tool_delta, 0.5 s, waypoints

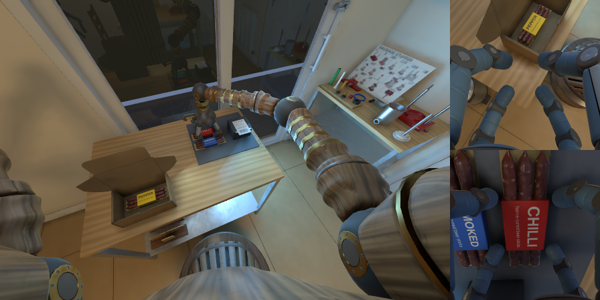R -116 722 669, -1 100 3, 41 -3 91, 95, tips 0 -57 179, 58 0 179, 0 57 179, -57 0 179. L -546 445 66, 43 71 56, 86 -50 -4, 50, tips 0 35 179, 35 0 179, 0 -35 179, -34 0 178. Base. Camera 755, 0 81 59, 100 0 0

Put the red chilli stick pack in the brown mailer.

R500500505500500500491t500505500i495500500m500495500r504500500 L500500500500500500499t500500500i500500500m500500500r500500500 B500500500
